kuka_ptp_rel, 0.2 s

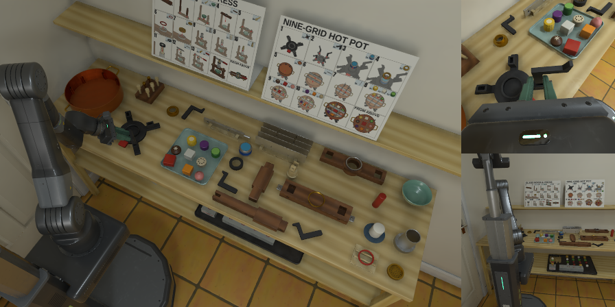R joints -32 41 122 -85 44 156, 483 78 98, 49 -50 -71, -71 -70 0, 19. Torso joints 441. Base. Camera -104 -689 1336, 48 24 -85, 44 -90 0

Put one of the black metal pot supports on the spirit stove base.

PTP_REL {A1 -0.03, A2 0.09, A3 0.03, A4 -0.10, A5 0.00, A6 0.18}
GRIP(0.0)
